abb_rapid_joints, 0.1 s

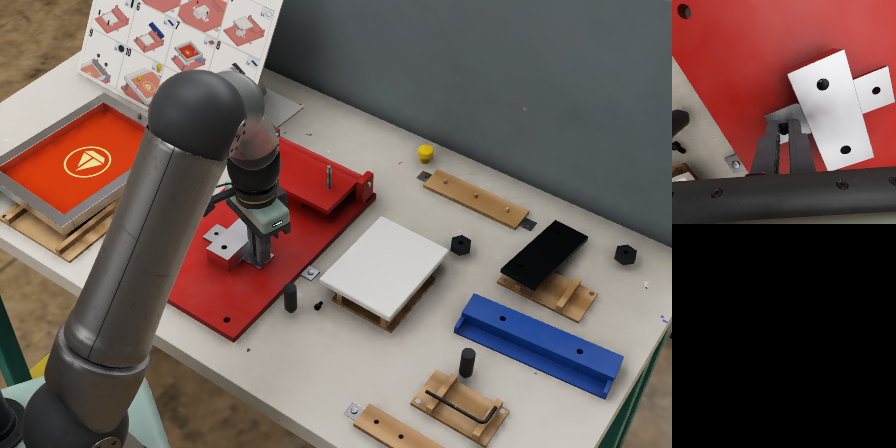R joints -19 31 31 115 -24 41 -129, 367 321 34, 0 0 -100, -23 97 0, 8. Torso joints 499. Base. Camera 77 -659 1121, 28 65 -71, 92 -39 0
MoveAbsJ [-19.4,31.0,30.7,114.7,-23.7,40.8,-128.5], vmax, fine, tool0;
g_MoveTo 8.3;
Set_torso [498.9];
Set_base [0.0,0.0,0.0];

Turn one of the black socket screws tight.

MoveAbsJ [-24.4,29.6,24.3,114.7,-18.3,39.6,-105.7], vmax, fine, tool0;
g_MoveTo 0.5;
Set_base [0.0,0.1,0.0];
